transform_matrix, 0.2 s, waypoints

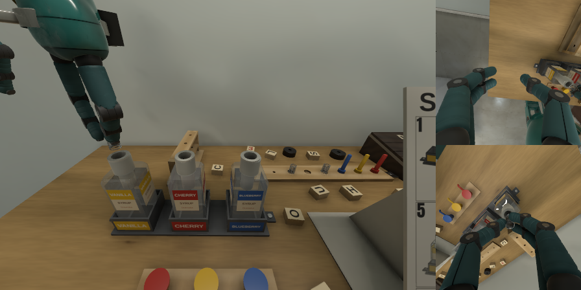R 388 156 203, 4 6 -100, 65 75 7, 6, tips 0 -12 146, 12 9 146, -12 13 147. L 440 367 258, 0 0 -100, 8 -100 0, 40, tips 0 29 145, 12 -28 147, -12 -28 146. Base. Head 0 30. Camera 198 0 288, 87 0 -50, 0 -100 0
right matrix: -0.755 0.655 0.042 0.388 0.656 0.752 0.061 0.156 0.009 0.074 -0.997 0.203; gripper: 0.006; thumb: 0.000 -0.012 0.146; index: 0.012 0.009 0.146; middle: -0.012 0.013 0.147
left matrix: 0.997 0.077 -0.001 0.440 0.077 -0.997 0.000 0.367 -0.001 0.000 -1.000 0.258; gripper: 0.040; thumb: 0.000 0.029 0.145; index: 0.012 -0.028 0.147; middle: -0.012 -0.028 0.146
base: 0.000 0.000 0.000
head: 0.000 0.519

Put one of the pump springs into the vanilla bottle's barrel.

right matrix: -0.754 0.655 0.042 0.387 0.656 0.752 0.062 0.156 0.009 0.074 -0.997 0.192; gripper: 0.000; thumb: 0.000 -0.006 0.144; index: 0.012 0.006 0.145; middle: -0.012 0.006 0.145
left middle: -0.012 -0.029 0.146
head: -0.002 0.519
